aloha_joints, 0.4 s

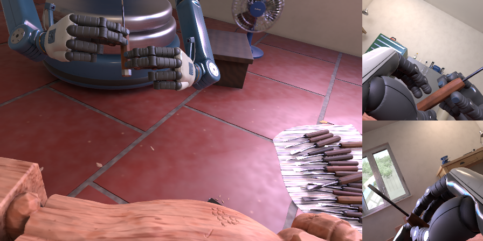R joints -3 13 -19 77 143 -50 -76, 578 -9 332, 12 99 -11, 81 -4 58, 17, tips 22 45 176, 34 83 178, 9 83 178, -14 61 79, -31 59 72. L joints 8 0 1 50 124 -77 -71, 613 17 283, 0 -100 0, -82 0 -58, 34, tips 21 -37 177, 34 -91 178, 8 -95 178, -14 -57 94, -30 -55 85. Torso joints 12. Camera 1297 -60 592, -77 26 -58, 25 96 10
[0.147, 0.003, 0.015, 0.872, 2.167, -1.346, -1.234, 0.25, 0.021, -0.037, 0.177, 0.034, -0.091, 0.178, 0.008, -0.095, 0.178, -0.014, -0.057, 0.094, -0.030, -0.055, 0.085, -0.059, 0.229, -0.325, 1.351, 2.499, -0.880, -1.329, 0.12, 0.022, 0.045, 0.176, 0.034, 0.083, 0.178, 0.009, 0.083, 0.178, -0.014, 0.061, 0.079, -0.031, 0.059, 0.072, 0.012]

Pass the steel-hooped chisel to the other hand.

[0.148, -0.004, 0.014, 0.872, 2.164, -1.340, -1.236, 0.13, 0.021, -0.045, 0.177, 0.034, -0.081, 0.178, 0.008, -0.086, 0.178, -0.014, -0.057, 0.095, -0.030, -0.055, 0.084, -0.059, 0.229, -0.325, 1.351, 2.499, -0.880, -1.330, 0.01, 0.025, 0.074, 0.166, 0.031, 0.067, 0.172, 0.008, 0.070, 0.171, -0.015, 0.062, 0.079, -0.031, 0.059, 0.073, 0.012]
